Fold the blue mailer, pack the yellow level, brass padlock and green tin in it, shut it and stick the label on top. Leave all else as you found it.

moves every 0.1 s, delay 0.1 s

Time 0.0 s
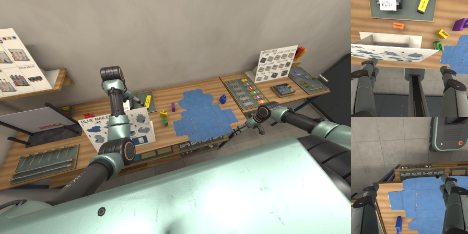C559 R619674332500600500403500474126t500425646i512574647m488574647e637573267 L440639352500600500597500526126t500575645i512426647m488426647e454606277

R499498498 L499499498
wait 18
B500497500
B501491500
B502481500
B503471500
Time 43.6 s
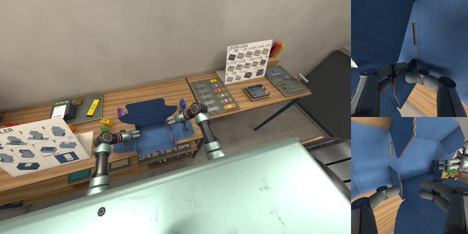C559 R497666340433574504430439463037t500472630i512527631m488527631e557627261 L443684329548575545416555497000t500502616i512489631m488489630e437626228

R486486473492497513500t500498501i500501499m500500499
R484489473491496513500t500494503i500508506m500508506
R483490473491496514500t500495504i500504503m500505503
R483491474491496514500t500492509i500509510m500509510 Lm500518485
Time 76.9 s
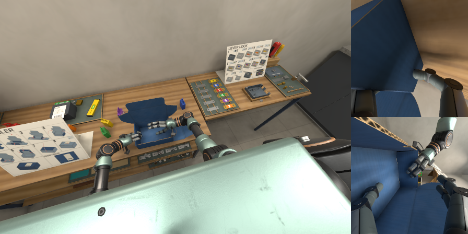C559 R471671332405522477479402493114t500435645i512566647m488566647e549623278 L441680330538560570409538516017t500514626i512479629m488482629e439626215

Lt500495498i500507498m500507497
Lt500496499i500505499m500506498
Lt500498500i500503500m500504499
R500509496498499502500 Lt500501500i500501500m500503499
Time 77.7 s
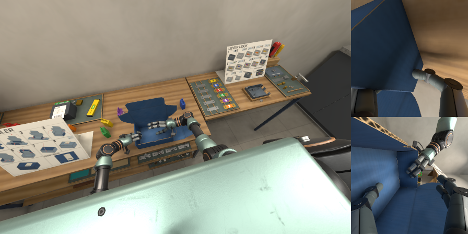C559 R471671332405522477479402493114t500434645i512566647m488566647e549623278 L441680330538560570409538516016t500514627i512480630m488483630e439626215

R500506497 L495499500t500495497i500507497m500507496
R500505497 Lt500491495i500511495m500512494
R501505497
R502505497t500482494 Lt500494498i500509497m500510495
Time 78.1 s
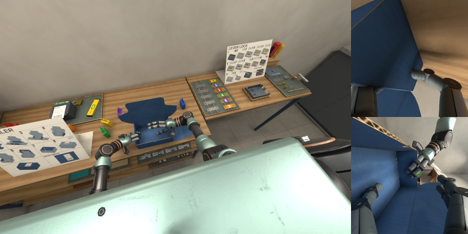C559 R471671331405521477480402494116t500433645i512566647m488566647e549623278 L441680329538560570409538516010t500511625i512482629m488484630e439626214

Rt500483494 Lt500496499i500507498m500509496
Li500506498m500508496
Rt500485494 L497500500t500498500i500505498m500507497
Lt500500501i500503499m500505498
Rt500485495 Lt500499500i500502499m500503499
Rt500486495 L498500501t500501500i500500499m500500499
Lt500502500i500499500m500499500
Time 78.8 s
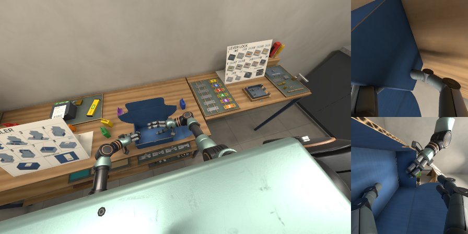C559 R471671332405520477481402494117t500432645i512566647m488566647e549623278 L440680329538560570409538516010t500510626i512482630m488484631e439626214

L499500501t500503500i500498500m500498499
Rt500487495
hold
Rt500487495
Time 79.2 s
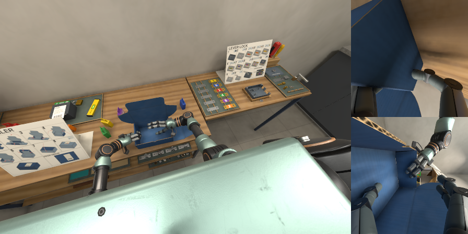C559 R471671332405521477480402494116t500432645i512566647m488566647e549623278 L441680330538560570409538517016t500513626i512479630m488481631e439626214

Rt500487495 Li500502499
Li500503498
Rt500488496
Lm500502499
Li500504498
R502505497499499500500t500488496
R501505497
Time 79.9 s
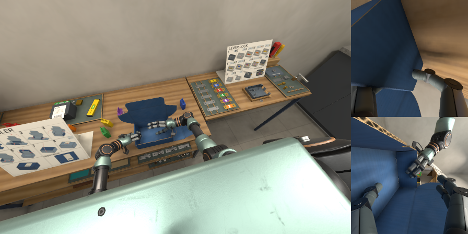C559 R471671331405521477480402494116t500433645i512566647m488566647e549623278 L441680330538560570409538517017t500513626i512479630m488481631e439626214

R501505497499499500500t500489496
L498499500i500504498
R501505497499499499500 L496498499
L494498499m500502499
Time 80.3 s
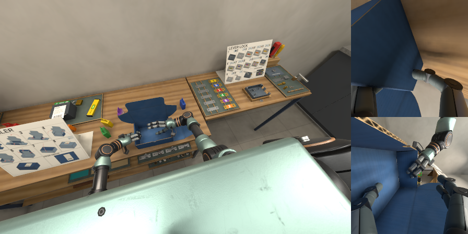C559 R471671331405522477479402494115t500434645i512566647m488566647e549623277 L440680329538560570409538517016t500513626i512479629m488481631e439626214

L494499499i500504498
L495500499i500504499
R503504497
L498503499i500504499
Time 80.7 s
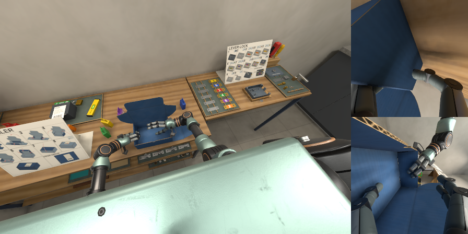C559 R471671331406523476478403494115t500434645i512566647m488566647e549623277 L439680329538560570409538517016t500513626i512480629m488481631e438626214

L499507499
L500510499
L500514499
L500514499i500504499
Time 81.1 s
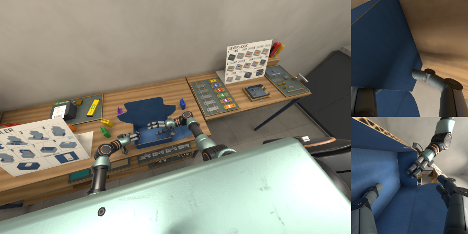C559 R471671331406522476479403493115t500434645i512566647m488566647e548623278 L439681330538560570409539516016t500513626i512480629m488481630e437626215

hold
hold
hold
Rt500489497 Li500506499
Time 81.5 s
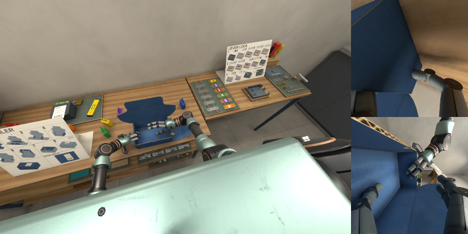C558 R471671332406522476479403493115t500433645i512566647m488566647e548623279 L439681330539561569410540515016t500513626i512479629m488482630e437626216

hold
hold
L500512499m500501500
L500514499i500507499
L501515499
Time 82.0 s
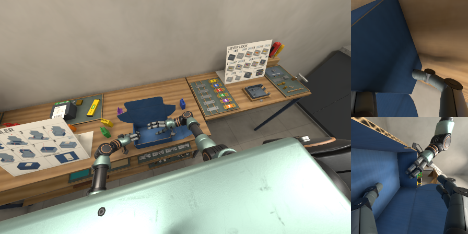C558 R471671332406522476479403493115t500433646i512566647m488566647e548623279 L439682330539561569410540515016t500513626i512479629m488482630e437626216

Rt500490497 Li500507500
hold
Li500508499
Rt500490496
hold
Rt500493497i500499500m500499500 L500513500t500501500i500507499m500498501
R496498498498501501500t500501501i500497501m500497501 L501505500t500502500m500497501
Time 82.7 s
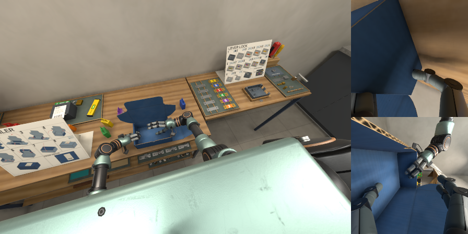C558 R471671332406522476479403493115t500433645i512566647m488566647e548623279 L439682330539562569410540515016t500513626i512479630m488482630e437626217

R489489498498501503500t500510503i500492502m500491502 L503494501
R488482498498501504500t500522503i500484502m500484502 L504485502502501500500t500507502i500502500m500496500
R494479499499501503500t500532501i500477502m500477502 L504478501498501499500t500505502i500501500m500500499
R501480498t500492498i500505498m500505498 L504476498494501498500t500509503i500491501m500495500
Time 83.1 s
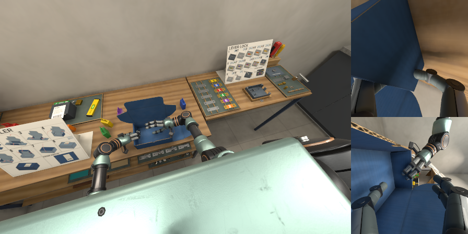C559 R468666330405519476482402495089t500448648i512554649m488554649e548623275 L441678329539562568410540515020t500518627i512483629m488478631e439626214

R504480497t500489498i500505498m500505498 L504476497492500498500t500503502i500496501m500501500
R504486498t500484497i500511497m500511497 L502480498492500498500t500508502i500490501m500494500
Rt500495498 L499484498492500498500t500501501i500499501m500501500
L497486498491500498500t500508501i500492501m500493500
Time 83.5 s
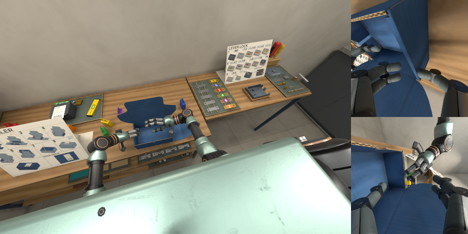C559 R469659330404518477482402495099t500441646i512557647m488557647e548624272 L441669329541568560411544511032t500525629i512476630m488476631e437626216

Rm500502500 L497488497491500498500t500501500i500499500m500499500
L497488497491500498500t500507501i500492501m500492501
R501499499 L497489496491500498500t500499500i500500499m500500499
R505496500500500498500 L499490497494501498500t500506502i500493504m500492504
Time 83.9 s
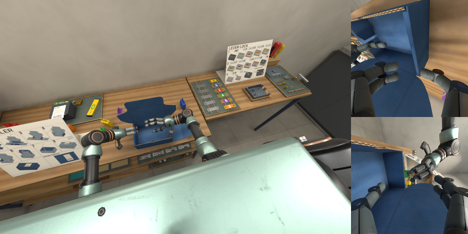C559 R469660330404518477482402496103t500440645i512559646m488560646e548624271 L440664327543574551412548505042t500530630i512471631m488471631e434626220

R511493502501499495500t500503500i500497500m500498500 L502492499497501497500t500504502i500500499m500500499
R517490504502498492500t500505501i500496501m500496501 L505492500498501496500t500506503i500492506m500492506
R521489506503498490500t500501500i500498500m500499500 L507492500498502495500t500505505i500496502m500497502
R524490506503499489500t500501500i500497500m500498500 L508492500498502495500t500507508i500495508m500495508
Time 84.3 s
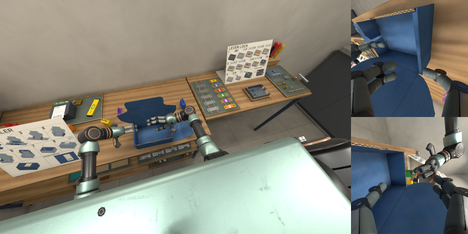C559 R474657331407527476474404493097t500443646i512557647m488558647e551625271 L441661327548575546415552503052t500535633i512466635m488466635e432626223

R525492506503499489500t500513501i500489501m500489501 L509493501499502494500t500505507i500497504m500497504
R526494506503499489500t500503500i500496500m500496500 L511493501498501494500t500506508i500496508m500496508
R526496507503499489500t500501500i500496500m500496500 L511494501498501494500t500503505i500497504m500497504
R526498507503499489500t500498499m500498499 L511495501498502494500t500504504i500492506m500492506
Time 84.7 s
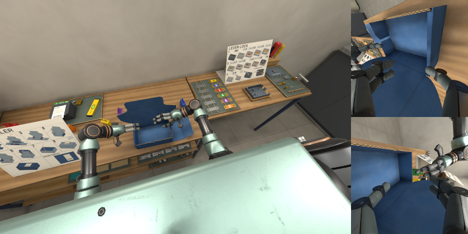C559 R484654334413543476459410489085t500449646i512550647m488552647e556625271 L445658328555572543420559503066t500543643i512460642m488460642e431626225

R526499507503499489500i500497500m500496500 L512496501498502494500t500508501i500490503m500490503
R527500507503499489500t500503500 L512496501498502494500
R527501507503500489500t500504500i500497500m500497500 L511498500497501494500t500503500i500497501m500497501
R527503506503500489500t500515500i500489500m500489500 L511499500497501494500t500504500i500496500m500495500
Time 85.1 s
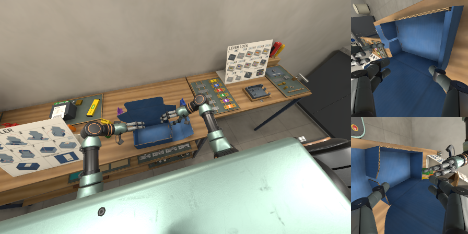C559 R496655338421557477445418485082t500449646i512548647m488548647e561625274 L450657328562568539425566504083t500551645i512451646m488451646e433626228

R527504506503500489500t500503500i500496499m500496500 L512499501497501494500t500500501i500499500m500499500
R527504507503500489500t500501499i500498498m500498498 L511500501496502494500t500506500i500494500m500494500
R526505507503500489500t500498499i500499496m500499496 L511500501496502494500t500501500i500499500m500499500
R526506506503501489500t500502498m500498496 L511501501496501494500t500507500i500493500m500493500
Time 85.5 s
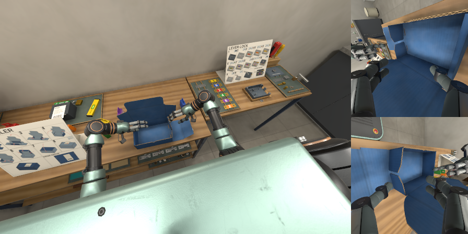C559 R507657341431570481432429481071t500455645i512542645m488542646e567624276 L454657329569564534431573501090t500554646i512447647m488447647e434626231

R526506506503501489500t500504500i500498500m500498500 L511502500496501494500t500502500i500499500m500499500
R526506505503501490500t500514498i500491499m500491499 L510502500497501494500t500508500i500492500m500492500
R526507506503500490500t500503496i500496494m500496494 L510502500497501494500t500503500i500499500m500499500
R526508506503500490500t500501493 L510502500496501494500t500508500i500492500m500492500
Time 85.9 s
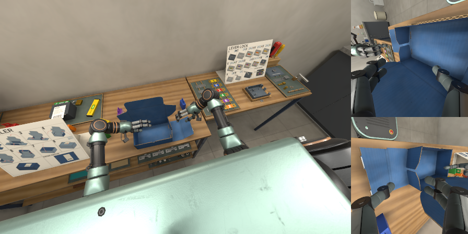C559 R519660344443581485422441480056t500463644i512536643m488536643e572624277 L459658329575559530438579498101t500560646i512442647m488441647e436626234

R525509506503501489500t500498493i500500493m500501493 L510503501495501494500t500503500i500499500m500499500
R525510505503501489500t500501494i500499495m500499495 L510503501496501494500t500507500i500492500m500492500
R522510505503501490500 L509503500496501494500
R521511504503501490500t500501497 L508504500496501494500i500494500
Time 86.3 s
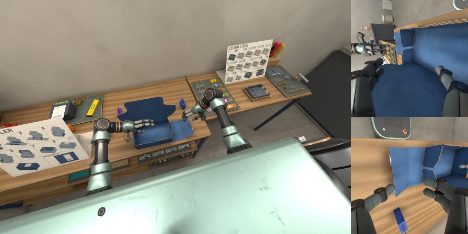C559 R529665347455589488414454478054t500463636i512534635m488534635e575623277 L463659330580554525446584494114t500567646i512436647m488435647e438625238

R518512504502501490500t500503499i500499500m500499500 L507504500496501494500m500498500
R515513503502500491500t500504503i500496499m500496499 L506505499496501494500
R510512502502500493500t500499501i500501500m500501500 L504505499497501495500
R506508500502501495500t500499498 L502509500498500497500
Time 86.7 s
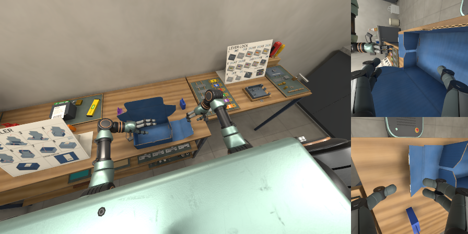C559 R537670349468594492409467477049t500466635i512532634m488532634e576623277 L466661330585548521453588489120t500569646i512431647m488432647e438625241

L501514499500500498500t500502500i500499500m500499500
Ri500501500m500501500 L501518498501500498500t500503500i500498500m500498500
L501519499501500498500m500498500
L501516500500500498500
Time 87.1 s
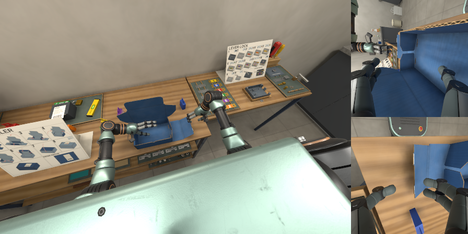C559 R538672349470595493407470478052t500465633i512534634m488534634e575623276 L467667330587545521456589489124t500571646i512430647m488430647e438624243

L501511500
L506506502
L514504505
L520502508t500505498
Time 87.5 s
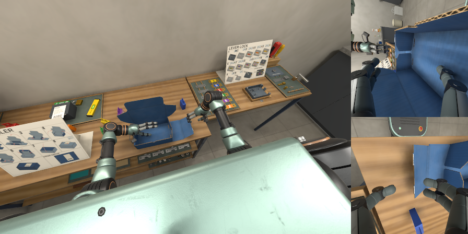C559 R538672349470595493407470478052t500465633i512534634m488534634e575623277 L469671331587544521457590489121t500567647i512429647m488429647e438624245

L522502509t500506498
L518503508t500507497
L512504505t500508497
L507505501t500509497
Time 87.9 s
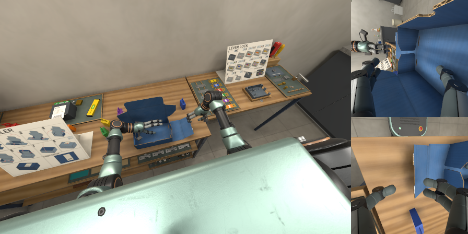C559 R538672349470595493407470478052t500465633i512534634m488534634e575623276 L475671335587545521457590489120t500567647i512429647m488429647e443623249

Lt500511497
R500500500 Lt500512496
Lt500513496
Lt500514495
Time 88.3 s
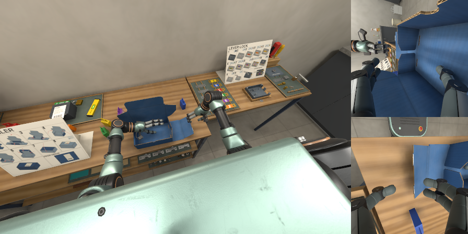C559 R538672350470595493407470478052t500465633i512534634m488534634e575623277 L476672336587545521456589489120t500567647i512429647m488429647e444623250

Lt500515495
Lt500515494
Lt500516494
R500500501 Lt500517494
Lt500517494
Lt500518493
hold
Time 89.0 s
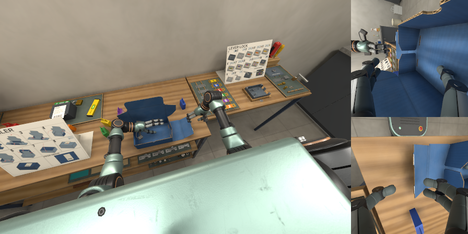C559 R538672350470595493407470478052t500465633i512534634m488534634e575623277 L476671336587545521456589489122t500568647i512429647m488429647e444623250

L502504498t500518492
L502495498t500519492
L501488498t500519492
L499490498t500515493
Lt500507496
